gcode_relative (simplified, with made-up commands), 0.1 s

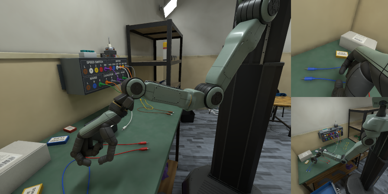R 749 -239 877, 27 31 -91, 74 -67 -1, 8, tips 22 37 128, 23 76 131, 8 52 89, -13 48 80. Base. Camera 868 90 1173, -69 -67 -28, -69 73 -3

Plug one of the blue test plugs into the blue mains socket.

G91 G1 X10.9 Y14.6 Z-9.2 A0.3 B-0.3 C3.1 S7.8
